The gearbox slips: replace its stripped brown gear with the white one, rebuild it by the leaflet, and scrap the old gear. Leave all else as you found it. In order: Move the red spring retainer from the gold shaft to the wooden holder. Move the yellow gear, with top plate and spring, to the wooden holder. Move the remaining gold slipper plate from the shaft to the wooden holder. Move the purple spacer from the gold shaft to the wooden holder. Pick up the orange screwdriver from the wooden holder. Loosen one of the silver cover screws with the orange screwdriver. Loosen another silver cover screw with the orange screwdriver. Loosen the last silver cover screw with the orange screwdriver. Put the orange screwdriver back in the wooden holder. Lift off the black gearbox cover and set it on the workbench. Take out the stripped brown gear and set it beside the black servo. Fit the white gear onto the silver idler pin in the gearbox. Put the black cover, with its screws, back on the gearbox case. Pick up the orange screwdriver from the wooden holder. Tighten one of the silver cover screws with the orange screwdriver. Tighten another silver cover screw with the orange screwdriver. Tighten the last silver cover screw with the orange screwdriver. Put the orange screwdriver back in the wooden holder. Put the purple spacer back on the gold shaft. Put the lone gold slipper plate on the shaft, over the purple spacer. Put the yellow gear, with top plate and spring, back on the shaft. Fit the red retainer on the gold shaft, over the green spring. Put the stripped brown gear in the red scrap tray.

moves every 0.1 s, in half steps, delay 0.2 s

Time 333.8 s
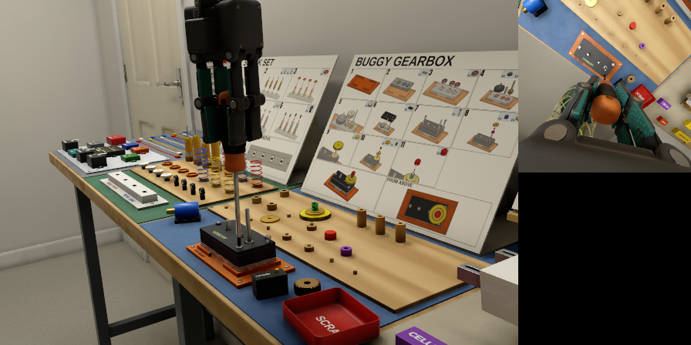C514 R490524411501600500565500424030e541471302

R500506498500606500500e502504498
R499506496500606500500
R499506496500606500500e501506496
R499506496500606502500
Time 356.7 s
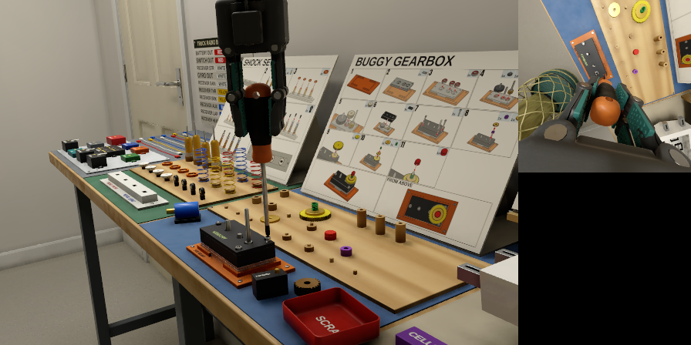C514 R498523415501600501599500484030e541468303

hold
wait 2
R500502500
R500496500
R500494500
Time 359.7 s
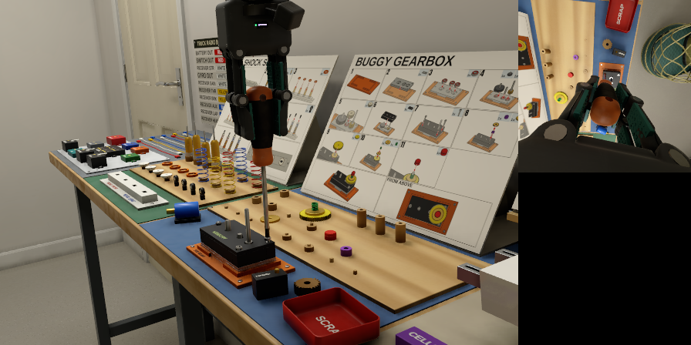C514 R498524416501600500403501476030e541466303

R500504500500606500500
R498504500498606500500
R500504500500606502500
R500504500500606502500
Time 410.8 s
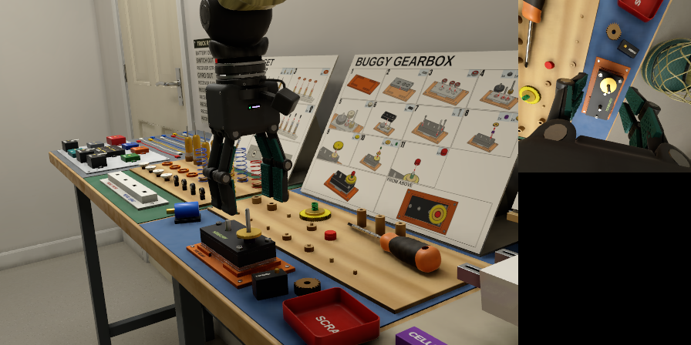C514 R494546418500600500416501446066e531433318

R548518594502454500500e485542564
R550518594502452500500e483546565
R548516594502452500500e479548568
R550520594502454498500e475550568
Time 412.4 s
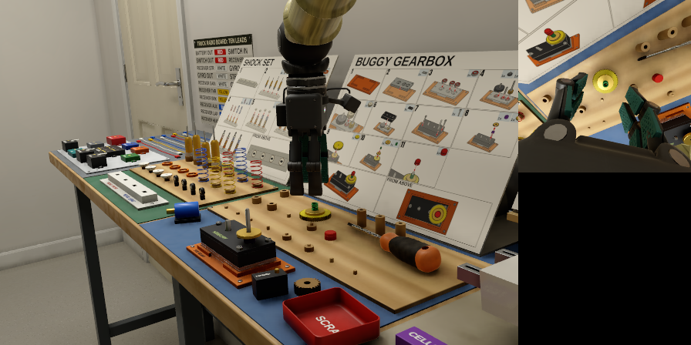C514 R517557463500600500476500403066e520457350

R514514497
R512534498
R504548499
R498542500
R498528500e500520502
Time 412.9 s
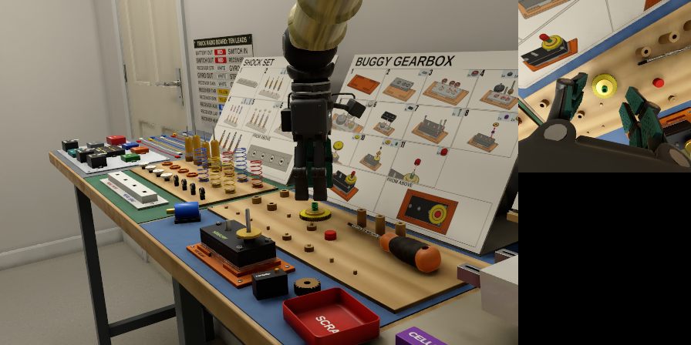C514 R519560462500600500476500403066e521459350

R500514500
R500510500
hold
hold
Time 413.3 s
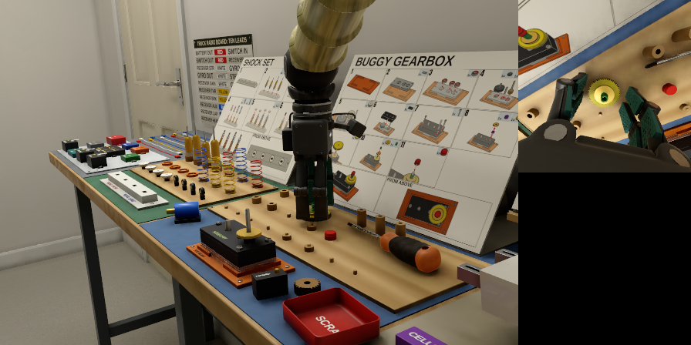C514 R519567462500600500476500403066e520463351

hold
hold
R500500498500500500478
hold
hold
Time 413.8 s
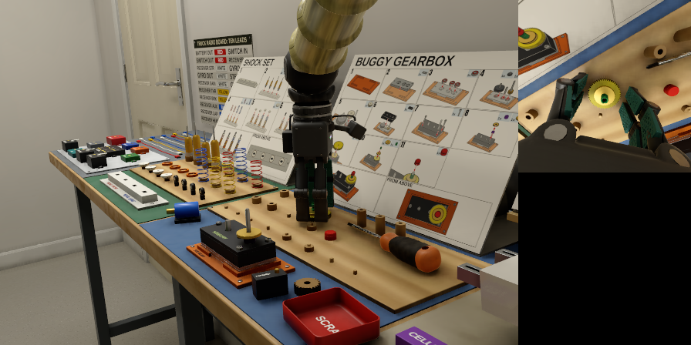C514 R519568462500600500476500403066e520464351

hold
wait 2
R498496500500500500495
R498486500
R500470500
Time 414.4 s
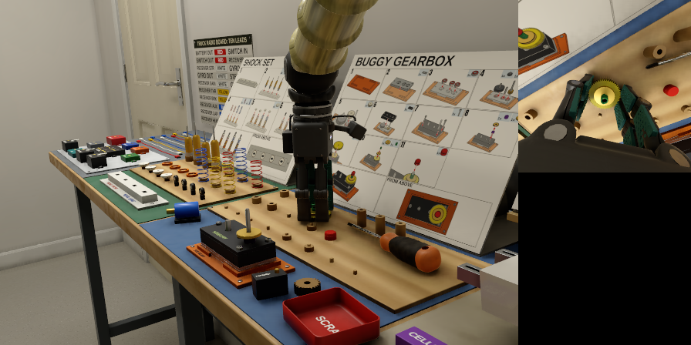C514 R519568462500600500476500403048e520463351

R500444500
R497424496500502500500e505460487
R487426478500516500500e512452471
R475440456498530500500e518450458
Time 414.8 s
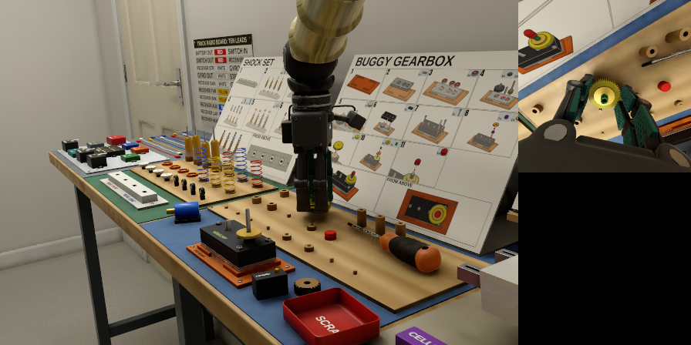C514 R519559462500600500475500403048e521457349

R463460438498540500500e520448449
R456478425498544502500e523454442
R453488420498546502500e523460440
R453490420498546502500e517460445
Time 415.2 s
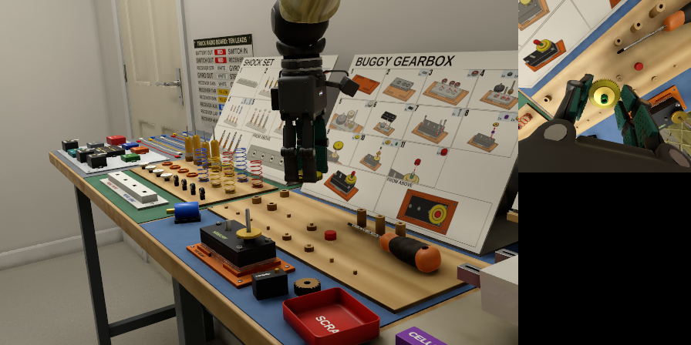C514 R514549454501600500457501410048e524448342

R453490420498546500500e514460448
R453488420498546500500e514462446
R453488420498542502500e510462449
R456490423498536502500e508468451
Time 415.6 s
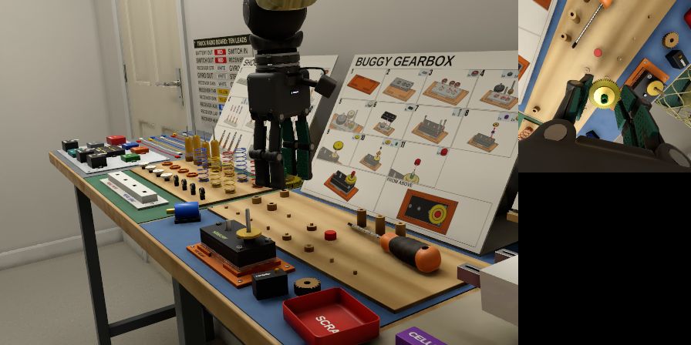C514 R504546437501600501430501429048e528439329

R462494434498520502500e508480460
R468498445e507484466
R479506466498502500500e505494483
R486512480e503504495
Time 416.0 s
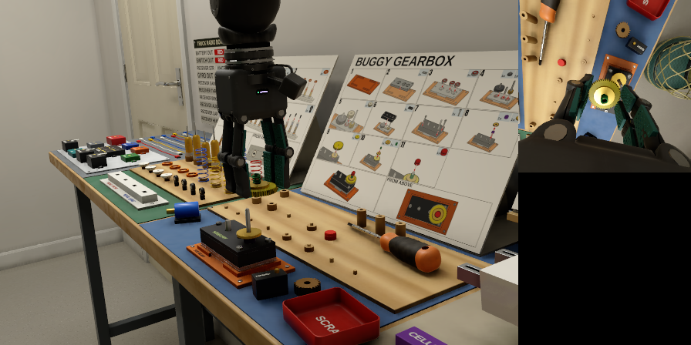C514 R495544421500600501414501448048e530432319

R493512493
R498506498
R500502500
hold
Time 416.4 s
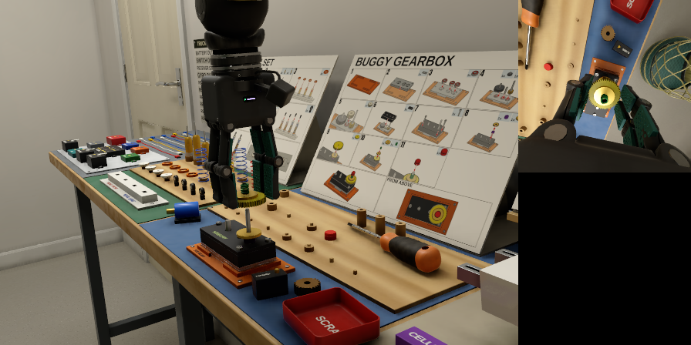C514 R492546416500600500414500449048e531432316

hold
R500502500
R500506500
R500510500
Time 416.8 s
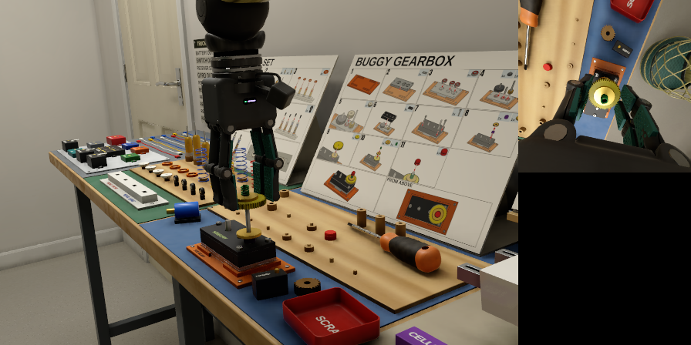C514 R492546415500600500414500449048e531432316

R500510500
R500510500
R500510500
R500510500
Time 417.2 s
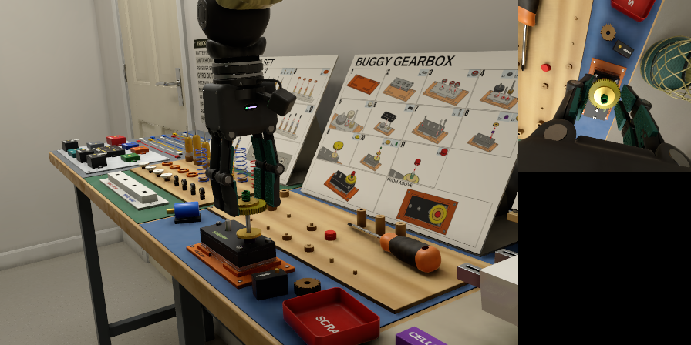C514 R492548415500600500414500449048e531433317

R498510500
R498510500
R498510500
R500510500
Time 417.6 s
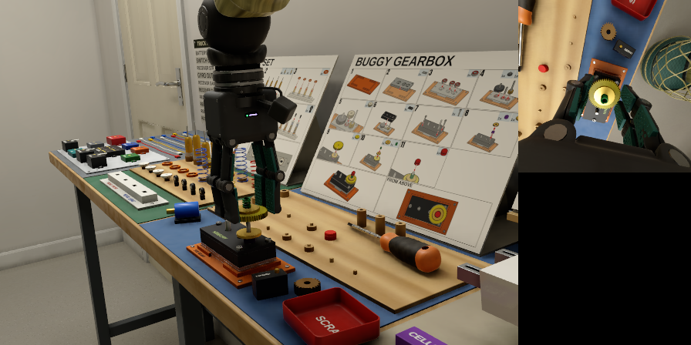C514 R492551415500600500414500449048e531434318

R500510500
R498510500
R498508500e502512502
R498508498
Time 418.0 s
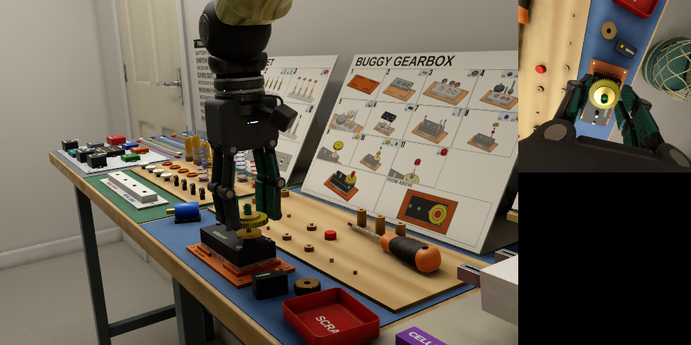C514 R492553415500600500414500449048e531435318

R500510498
R500510500
R500510502
R500506500
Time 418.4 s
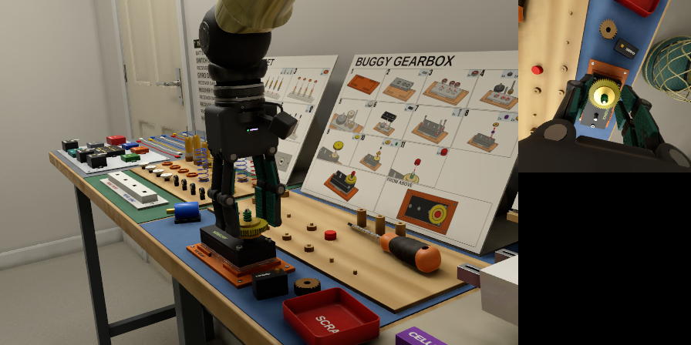C514 R492555415500600500414500449048e532436319

hold
R500500500
hold
hold
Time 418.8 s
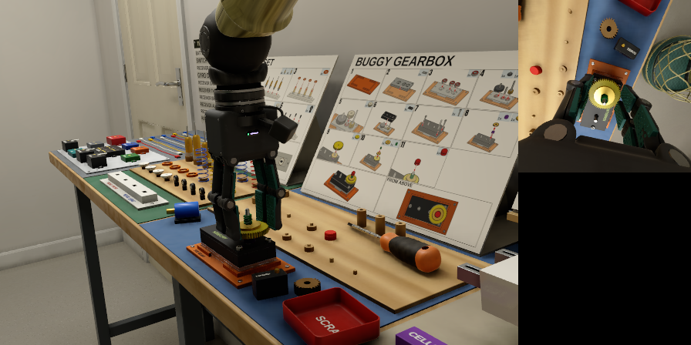C514 R492556415500600500414500449048e532437319

hold
hold
hold
R498500500500500500510
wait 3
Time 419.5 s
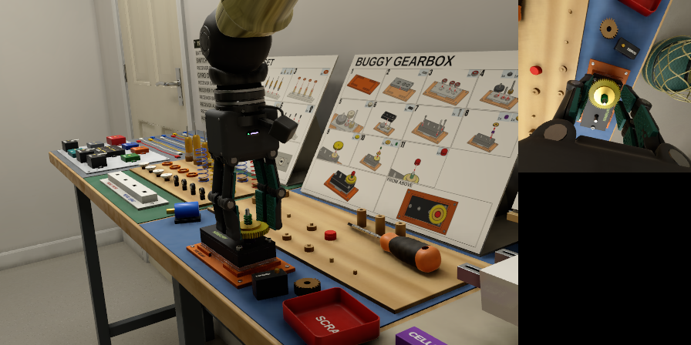C514 R492556415500600500414500449058e532437319

R500486500
R500462500
R510446508
R529446523e498484490
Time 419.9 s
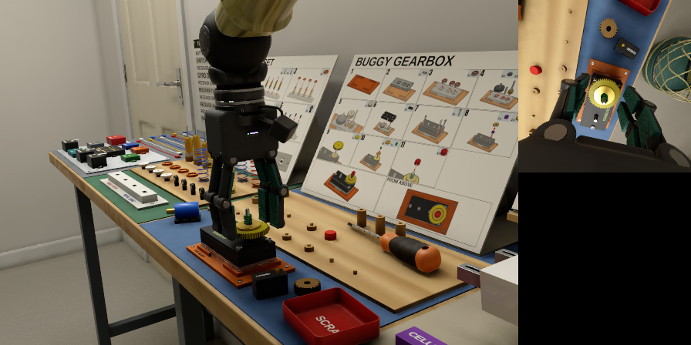C514 R492555415500600500414500449058e531436319

R551466541e500502502
R570498553e500520518
R577518560e498530531
R577524560e499536533
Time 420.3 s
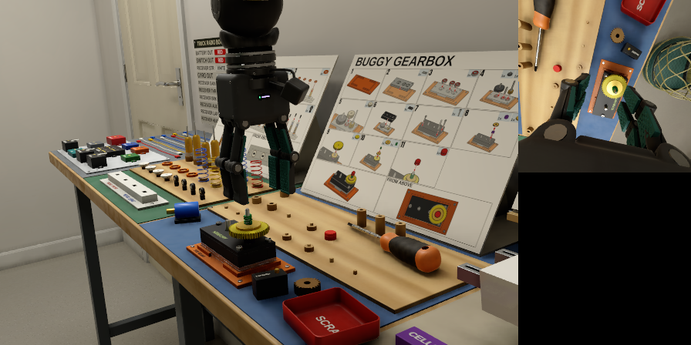C514 R498545420500600500414500449058e531433317

R572530555e497538535
R563544548502498498500e496544540
R546550536
R522546516
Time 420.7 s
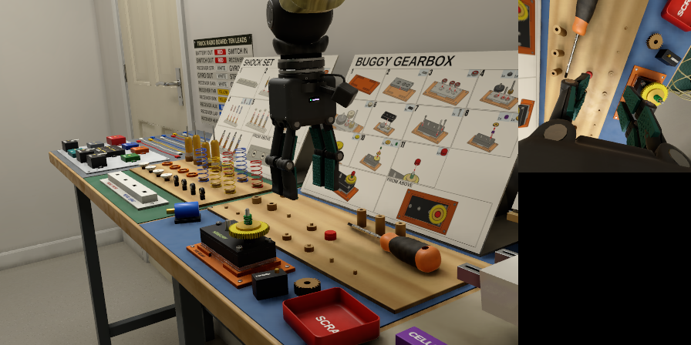C514 R516551434499600499414499449058e530443327

R505534503
R498516500
R498506500
hold
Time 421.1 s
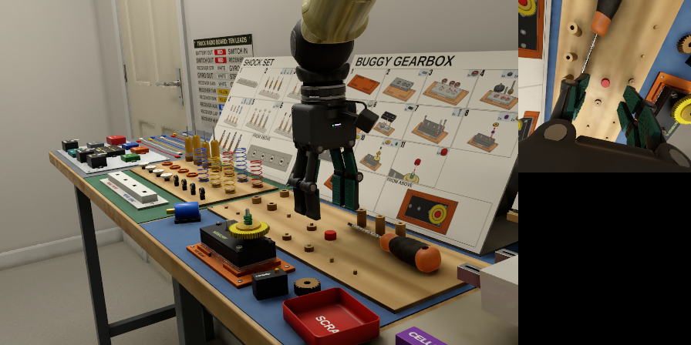C514 R521559437500600500414500448058e530447330

R500502498
hold
hold
hold
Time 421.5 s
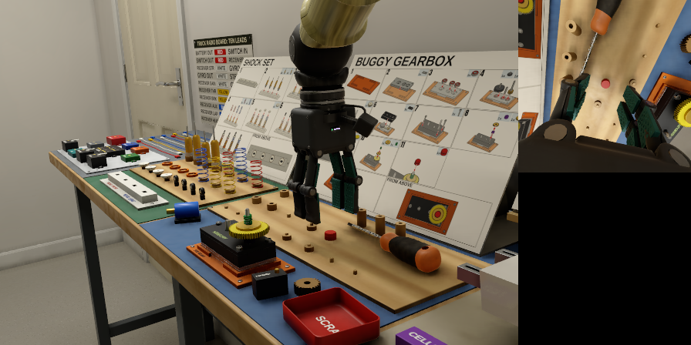C514 R521560437500600500414500448058e530447330

R503512493500500500472
R508526488
R506532491e507524494
R503528495e504520499
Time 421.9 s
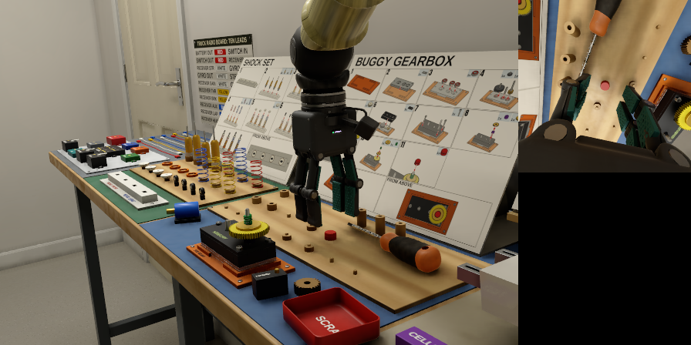C514 R521562436501600500414500448048e530447330

R500520500
R498512500500500500500
hold
R500502500
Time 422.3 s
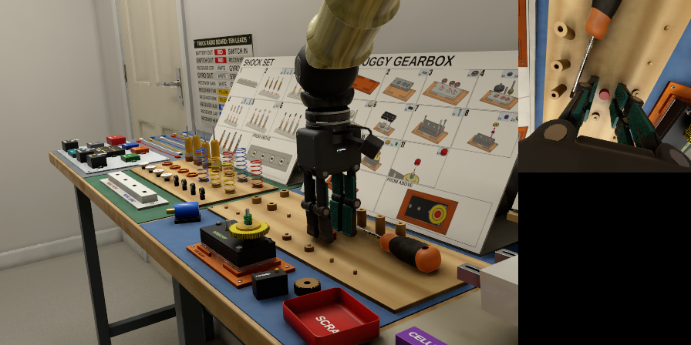C514 R522567435500600500414500448030e531451330

hold
hold
R498498500500500500479
hold
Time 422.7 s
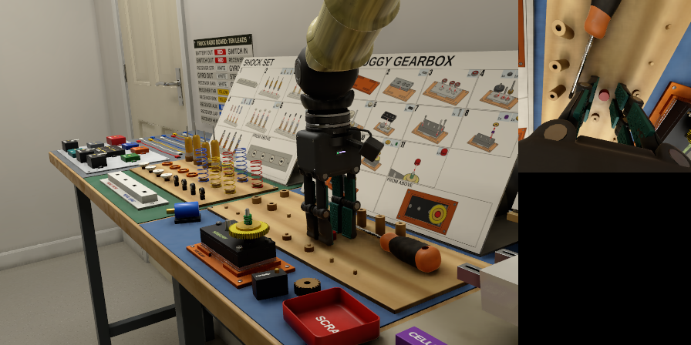C514 R522568435500600500414500448030e531452330

hold
hold
R500496500
R500476500
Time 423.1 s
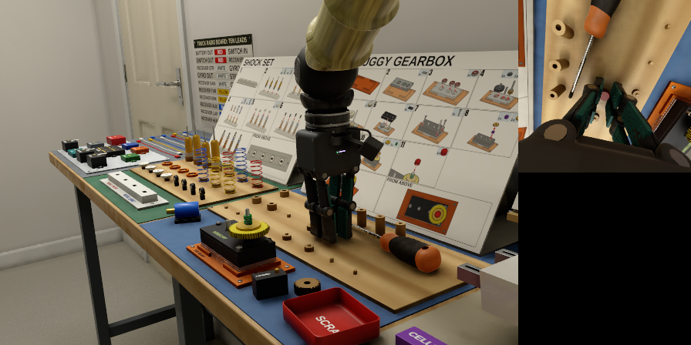C514 R522568435500600500414500448015e531452330

R498450500500500500504
R493424497e502464479
R483414489e502456471
R460432473e502454469
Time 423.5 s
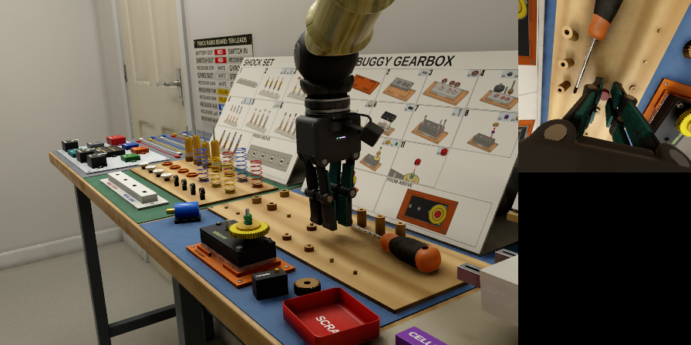C514 R522560435500600500414500448015e531448329

R434456458e502460469
R420472449e501462467
R415478446e500466471
R418482447498502502500e499470476
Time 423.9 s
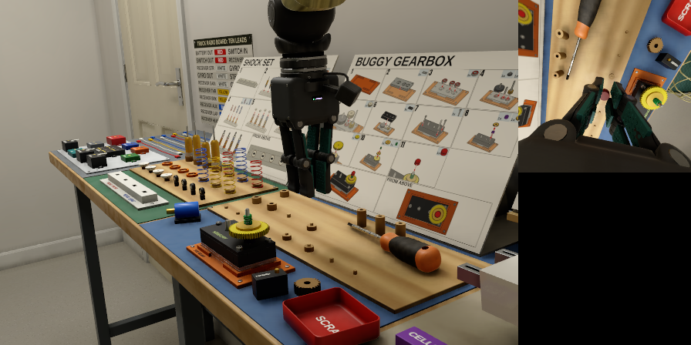C514 R512547429501600501414501448015e531439322

R423486450e498474480
R443498463e498486490
R465510479e500498498
R484512491
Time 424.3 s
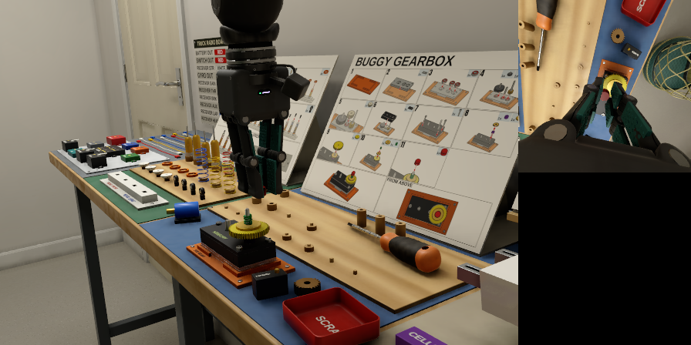C514 R495544418500600501414501449015e531432316

R493508497
hold
hold
R500500500
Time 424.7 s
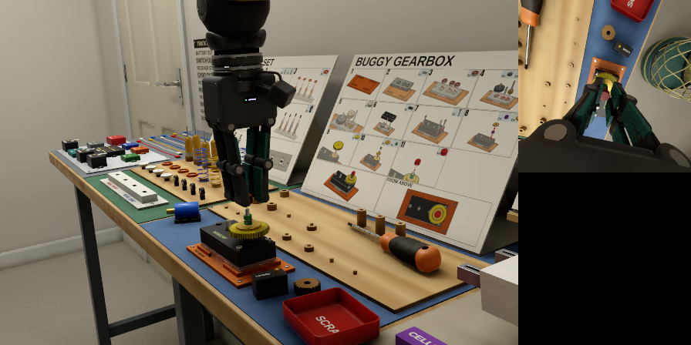C514 R492546416500600500414500449015e531432316

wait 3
R498502500
R500508500
R500510500
R500510498
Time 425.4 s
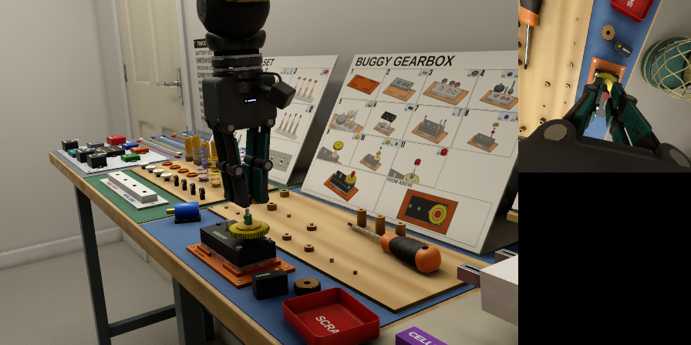C514 R492546416500600500414500449015e531432316

R498508498
R498506500
R498506502
R500506500
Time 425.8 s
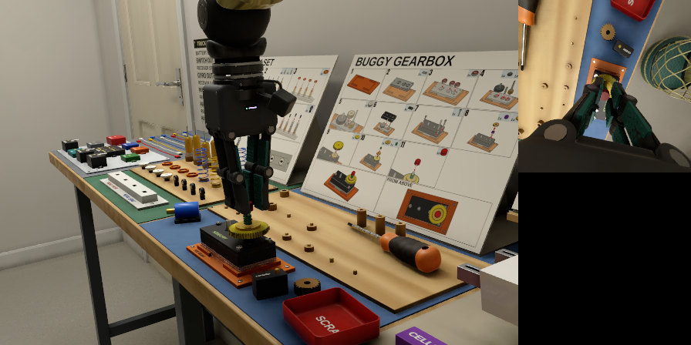C514 R492548415500600500414500449015e531432317

R500506500
R498508500
R498512500
R500514500
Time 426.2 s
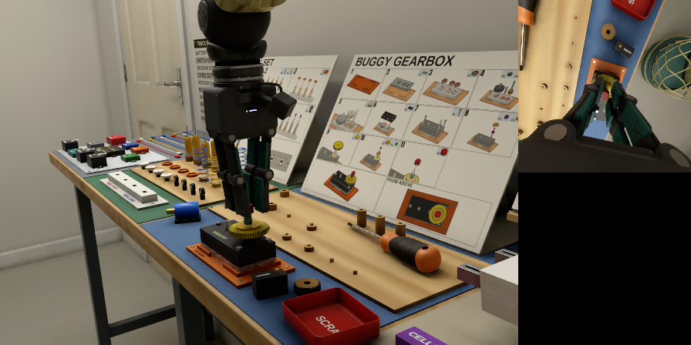C514 R492549415500600500414500449015e531433317

R500516500
R500516500
R500498500
hold
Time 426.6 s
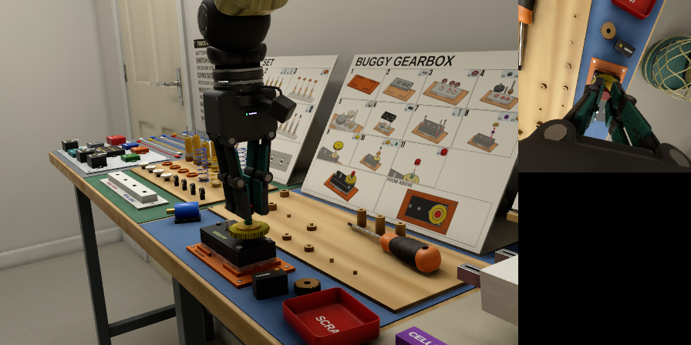C514 R492550416500600500414500449014e531433318

hold
hold
hold
hold
hold
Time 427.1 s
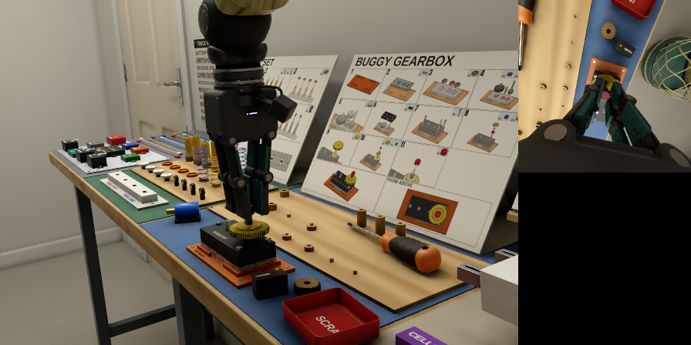C514 R492550416500600500414500449014e531433318

R498496500
R498494500
R500494500
R500494500
R500500500
R498500500
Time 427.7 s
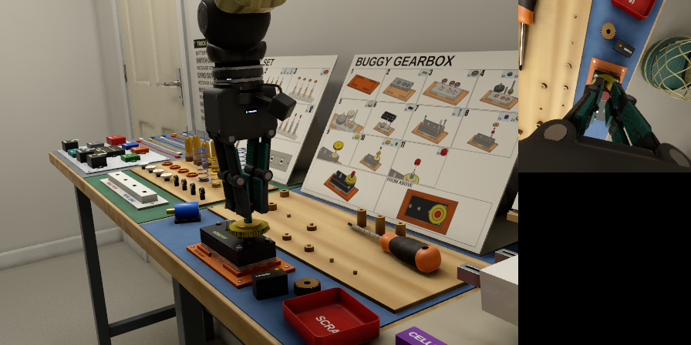C514 R492549416500600500414500449014e531432317

hold
hold
hold
hold
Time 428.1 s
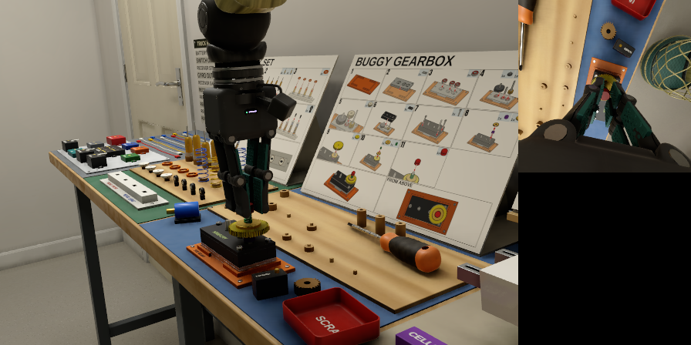C514 R492549416500600500414500449014e531432318

R500500498500500500528
hold
R500498500
hold
R504490497
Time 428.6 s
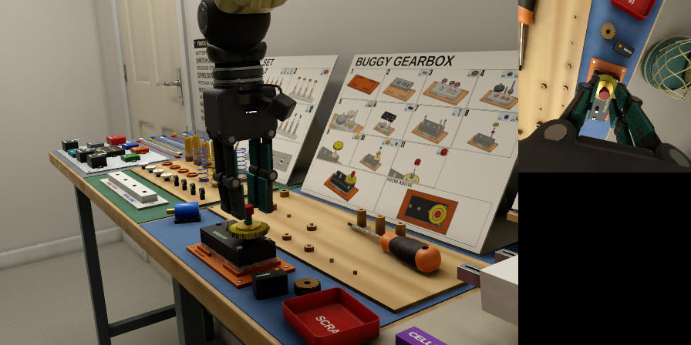C514 R492549415500600500414500449040e531432317

R510472490
R522468479500514500500
R534484468500542500500e508488460
R544504465500566500500e510496459
